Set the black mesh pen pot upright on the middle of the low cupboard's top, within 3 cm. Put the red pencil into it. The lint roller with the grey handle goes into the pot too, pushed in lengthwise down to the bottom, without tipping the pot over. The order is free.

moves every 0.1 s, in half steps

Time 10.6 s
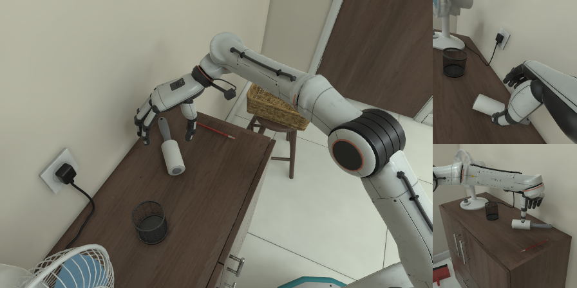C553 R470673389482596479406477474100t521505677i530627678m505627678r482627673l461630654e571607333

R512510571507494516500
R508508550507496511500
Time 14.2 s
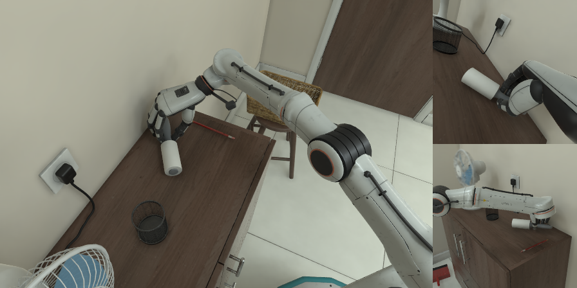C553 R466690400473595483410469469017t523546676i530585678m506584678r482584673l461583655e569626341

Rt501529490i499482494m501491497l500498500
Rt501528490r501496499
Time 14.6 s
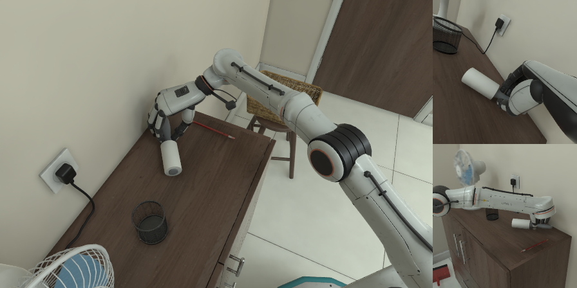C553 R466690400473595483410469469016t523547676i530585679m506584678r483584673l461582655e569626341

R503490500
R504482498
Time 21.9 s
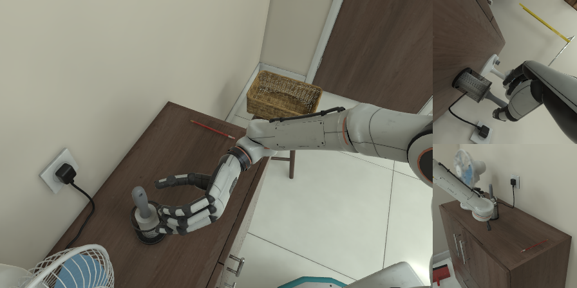C553 R475661327401511490512510401070t521510679i526626681m507576655r484581659l464594651e584577308

Rt501474496i495523496m502485452r502476437l507460438
Rm501497480r501495460l503483452
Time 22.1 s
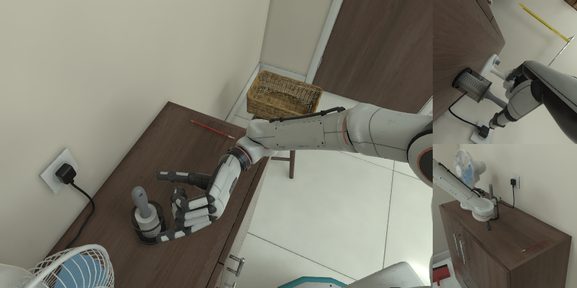C553 R475661327401511490512510401094t521489676i522646677m508562615r485556610l470555611e584577308

Rm500499492l500500475
Rm500500496l500502493
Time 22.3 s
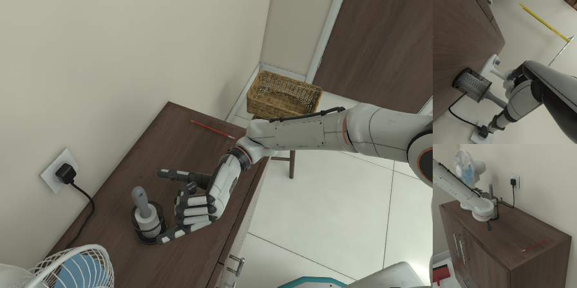C553 R475661327401511490512510401098t522485675i522647677m509561609r485557595l470554589e584577308

Rr500500498l500501496
hold
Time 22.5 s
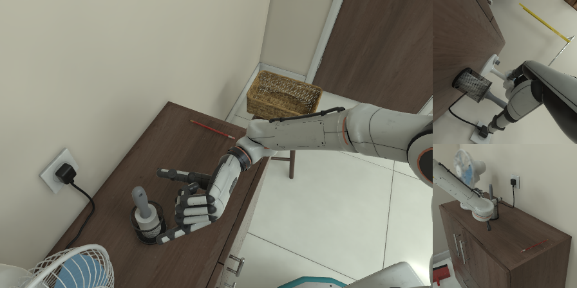C553 R475661327401511490512510401098t522484675i522647677m508561606r485557595l470555587e584577308

hold
R507496504497506495500t500506502i500498501
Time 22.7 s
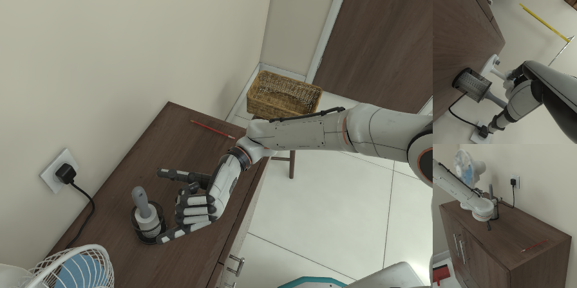C553 R475661327401512490511510401098t522484675i522646677m509561606r486557593l469555585e584577308

R512496507493514489500t500512501i500492501
R520494511487524484500t500515501i500488501
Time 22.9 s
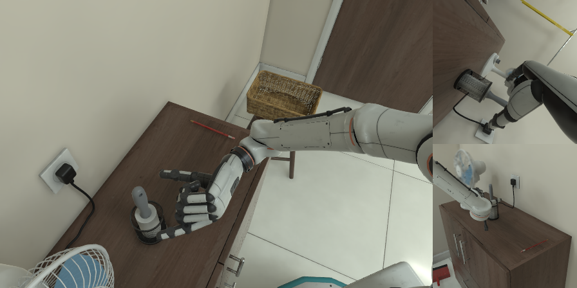C553 R476661328401515494507507400090t522491677i522643678m509561605r486557593l469555585e586575306

R527492517484532479500t499511500i499488500
R534490525480542474500t499510500i499489500
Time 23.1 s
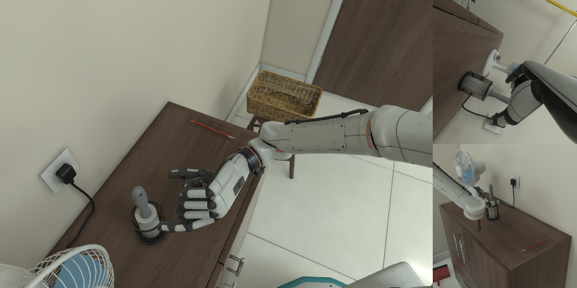C553 R478661331403523505495500400076t522500677i521634678m509561605r486557593l469555585e590572302

R537490530474550471500t500512500i500488500
R539490534472556472500t500511500i500488500
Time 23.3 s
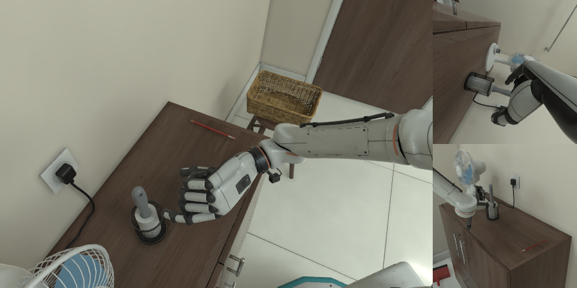C553 R483661337410537524471490405063t521509677i521624678m509561605r486557593l469555585e596568296

R539492537473558473500t500510500i500489500
R540492540472558477500t500510500i500488495
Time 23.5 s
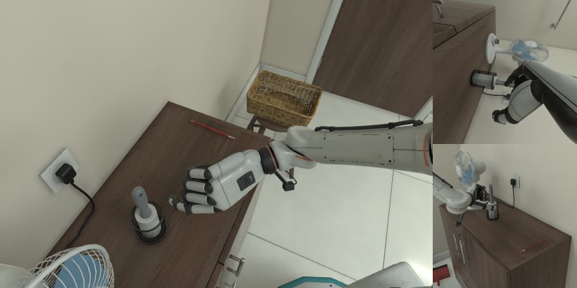C553 R487661341418546535455485412056t521513677i521618678m509561605r486557593l469555585e602565288

R540492540472556480500t500509496i500488488
R538492542471556484500t500508492i502488481
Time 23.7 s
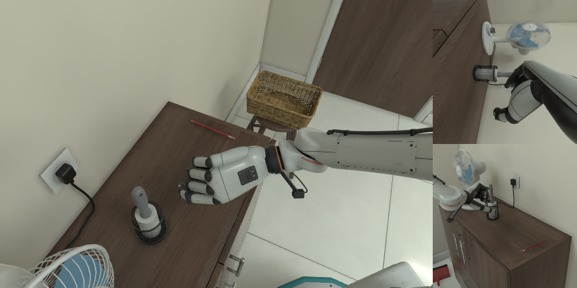C553 R493661347434559547432479430041t522521675i521606669m509561605r486557593l469555585e607563282

R539492544470558486500t501509484i503490484
R537494543472556490500t501507485i502490491
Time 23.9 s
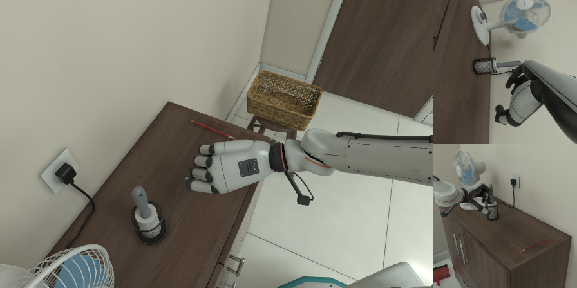C553 R498661352448568552417475450031t523528664i524599657m509561605r486557593l469555585e611562276

R535492546472556493500t500503492i501490498
R530498548472556493500t501506493i501495500
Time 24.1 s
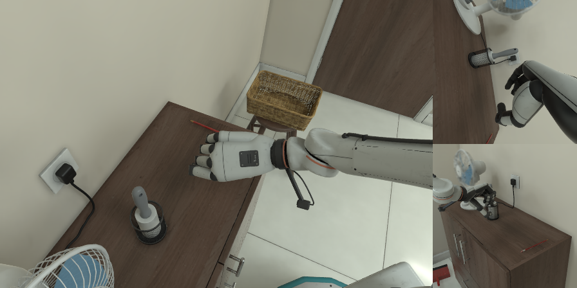C553 R502661358461575553408473472027t522530659i524593657m509561605r486557593l469555585e614562273

R525502551471558494500t502511495i501495500
R520508552471558497500m500501500
